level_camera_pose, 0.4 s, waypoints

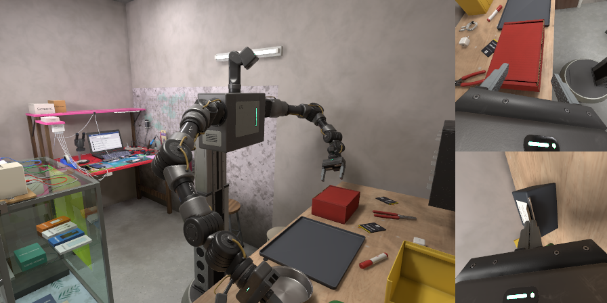R 135 479 452, 70 46 -54, -37 89 28, 0. L 550 444 1296, -34 60 -72, -71 34 62, 88. Base. Camera 571, 0 23 97, 100 0 0
R534620363570546446463589528000 L638611574466560428429534562088 B500500500

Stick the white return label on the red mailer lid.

R532610364570547446463588529000 L640605571468563430423525558053
